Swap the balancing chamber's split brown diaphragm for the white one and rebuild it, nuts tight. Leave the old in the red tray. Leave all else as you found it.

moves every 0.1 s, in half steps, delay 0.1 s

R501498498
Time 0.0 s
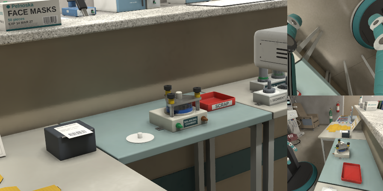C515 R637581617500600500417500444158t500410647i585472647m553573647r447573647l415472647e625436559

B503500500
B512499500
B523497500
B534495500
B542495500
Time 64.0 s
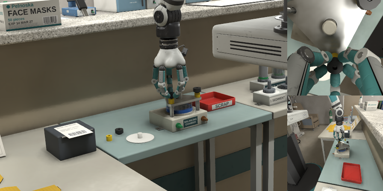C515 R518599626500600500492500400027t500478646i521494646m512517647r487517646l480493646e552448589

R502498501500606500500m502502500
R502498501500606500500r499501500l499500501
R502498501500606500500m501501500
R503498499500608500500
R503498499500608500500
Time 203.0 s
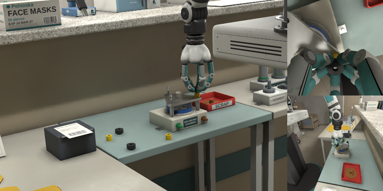C515 R540600641500600500578499437022t500482646i517495646m511516646r488516647l482494646e565448598

hold
hold
Rt500507497
R502500501500498500500t500503498i495501498m496496497r504495497l505503497
R503500499500494500500t500499500i500500501m500500501r500500501l500500501
R503500499500486500500i501500500m500501500r500501500l499500500
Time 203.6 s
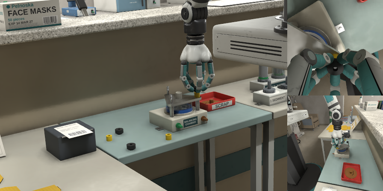C515 R540600641500600500566500425023t500482646i518495646m511517646r488516647l481494646e565448598

R503500499500470500500t500499500m500501500r500501500l499500500
R503502499500438500500t500499500i501499499m501501499r500501499l499500499
R503500497500408500500t500498499i501499499r499501499l498500499
R503500497500394500500t500497500i504498500m503503500r498503500l496500500
R503498499499390502500t500497500m501502500r498503500l497500500
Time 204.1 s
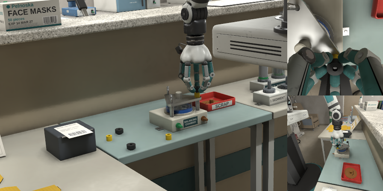C515 R540600641500600500591500459027t500480646i520495646m512518646r487518647l480493646e565448598

R503498499499390502500i502499500m501501500r499502500
R502498501500392500500t500498500
R503498499500392500500i500499500
R501498498500392500500
R503498499500390500500m501500500
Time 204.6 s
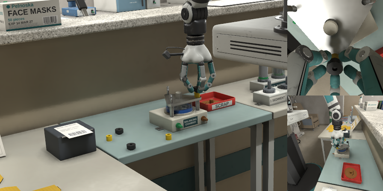C515 R540600641500600500578500563033t500476646i522493646m514520646r485520646l477493646e565448598

R502498501500390500500i501500500
R502498501500392500500
R503498499500392500500i501500500
R503500499500392500500
R503500499500390500500
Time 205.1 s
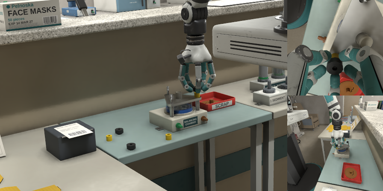C515 R540600641500600500499500600033t500476646i523493646m514520646r485520646l477493646e565448597

R503498499500390500500
R503498499500392500500
R502498501500392500500
R502498501498392499500
R501498498498390499500
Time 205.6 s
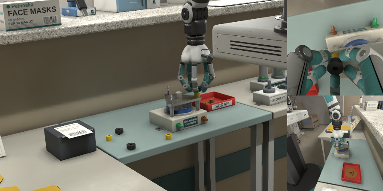C515 R540600641500600500410500544033t500476646i523493646m515520646r485520646l477493646e565448598

R501498498500390500500
R503498499500392500500
R503498499500392500500
R503500499499392502500
R503500499499390502500
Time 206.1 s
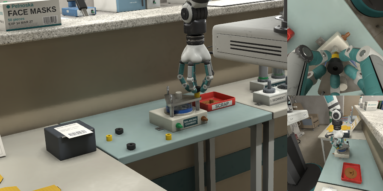C515 R540600641500600500415500448033t500476646i523493646m515520646r485520646l477493646e565448598

R502498501500390500500
R502498501502392501500
R503498499502392501500
R503498499500398500500
R501498498500436500500
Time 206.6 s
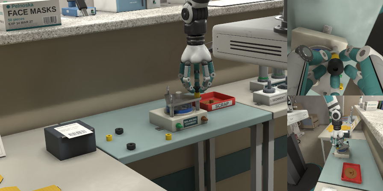C515 R540600641500600500497500400033t500476646i523493646m515520646r485520646l477493646e565448598

R503498499500476500500
R503498499
hold
Rt500501500m499499500r501499500l501500500
Rt500504500i497501500m497497500r503496500l504501500
R502498501500504500500
R502498501500510500500t500504500m497497500r503496500l505501500
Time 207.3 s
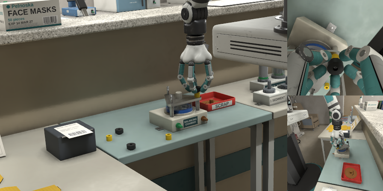C515 R540600641500600500517500401031t500477646i523493646m514519646r486519647l478493646e565448598

R503500499500522500500t500504500i496501500m498496500r503496500l505501500
R503500499500554500500t500504501m501500500r502498500l505501500
R503498499500586500500t500499501i496501501m500501500r500500499l500500499
R503500499500602500500t500502499i498501499m496497498r502496498l504501498
R503500499500608500500t500505496i493503496m493492495r505491495l509502495
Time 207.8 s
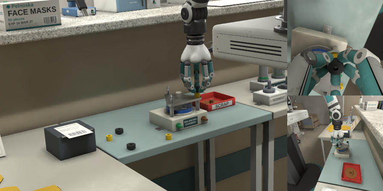C515 R540600641500600500479500402025t500481648i520493647m514517647r489517647l481494647e565448598

R503500499500608500500t500509494i490504493m491489493r507488493l514503493
R503500499502606501500t500509495
R503498499502606501500i490504494r507490494
R503498499500608500500l512504494
R502498501500610500500
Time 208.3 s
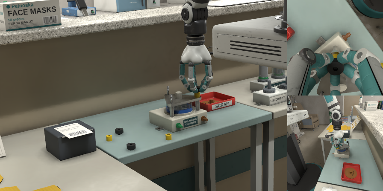C515 R540600641500600500407500463022t500482646i518494646m512515646r489515646l482494646e565448598

R500498500500610500500
R501498498499610502500
R501498498499610502500
R500498500500610500500
R500498500500610500500
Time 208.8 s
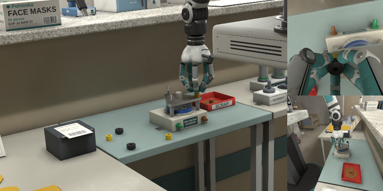C515 R541600641500600500419500559022t500481646i518494646m512515646r490515646l482494646e565448598

R500498500500610500500
R500498500500610500500
R500498500500610500500
R500498500502610501500
R500498500502610501500m491492495r506490495
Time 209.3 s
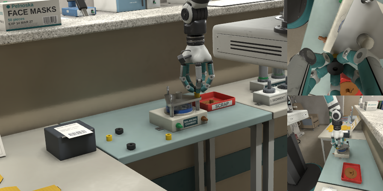C515 R541600641501600500507500600022t500481646i518494646m512515646r490515646l482494646e565448598

R502498501501608503500
R502498501499608502500
R502498501500610500500
R502498501500608500500
R502498501502606501500
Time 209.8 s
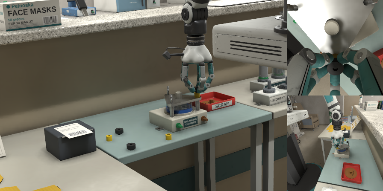C515 R540600641500600500588500548022t500482646i518494646m512515646r489515647l482494647e565448598

R502498501502608501500
R502498501500608500500
R502498501500608500500
R502498501500606500500
R502498501502578501500
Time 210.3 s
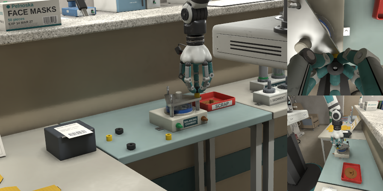C515 R540600641500600500588499453022t500482646i518494646m512516646r489515647l482494647e565448598

R502498501502536501500
hold
hold
Rt500506497i493502497m494493496r505493496l509503496
R503498499500496500500t500502499i498501499m498498499r501498499l503501499
R503498499500486500500t500499500i501500500m500501500r500501500l499500500
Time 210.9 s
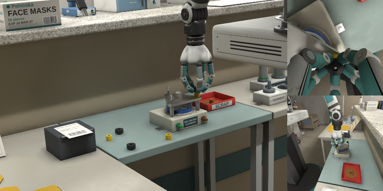C515 R540600641500600500566500425022t500482646i518494646m512516646r489515647l482494647e565448598

R503498499500470500500
R503498499500438500500t500499500m501501500r500501500
R503500499500410500500t500499500i501499500r500501500l499500500
R503500499499394502500t500497500i503498500m502502500r498503500l497499500
R503498499499392502500r499503499
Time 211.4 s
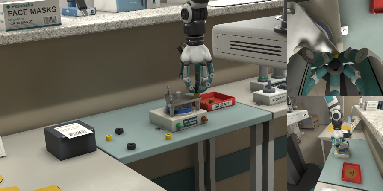C515 R540600641501600500591499459026t500480646i520494646m512518647r487517647l480493647e565448598

R503498499500392500500i502499500
R503498499500390500500t500499500r499502500
R503498499500390500500t500499500r499501500
R502498501500392500500t500499500
R502498501500392500500t500499500
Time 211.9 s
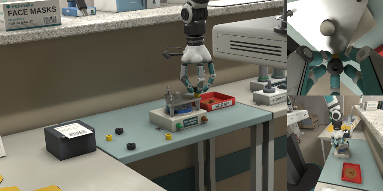C515 R540600641500600500583500555032t500477646i523493646m514519647r486520647l477492647e565448598

R503498499499390502500i500500501
R503498499499390502500
R503498499500392500500
R503500499500392500500
R503500499500392500500
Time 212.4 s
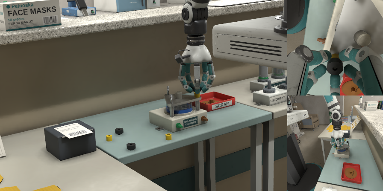C515 R540600641500600500498500600033t500476646i523493647m514519647r485520647l477492647e565448598

R502498501500392500500
R502498501500390500500
R501498498500390500500
R503498499500392500500
R503498499500392500500
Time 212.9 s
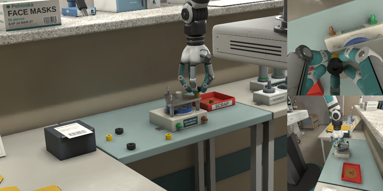C515 R540600641500600500415500552033t500476646i523493647m514519647r485520647l477492647e565448598

R503498499500392500500
R503498499500390500500
R502498501500390500500
R502498501500392500500
R501500498500392500500
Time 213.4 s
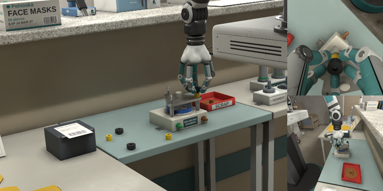C515 R540600641500600500410500456033t500476646i523493647m514519647r485520647l477492647e565448598

R501500498500390500500
R503498499500390500500
R503498499499392502500
R503498499499400502500
R503498499500436500500
